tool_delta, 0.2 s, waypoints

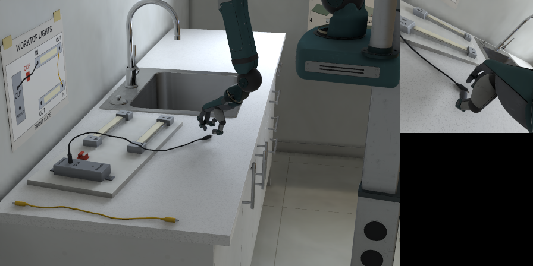R 34 794 1937, -14 98 -10, -69 -3 72, 15, tips 17 26 106, 17 68 108, 7 43 74. Base. Camera 818, 0 38 93, 100 0 0

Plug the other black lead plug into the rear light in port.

R497509515500500500496t500502499i500498499m500500500 B500500500
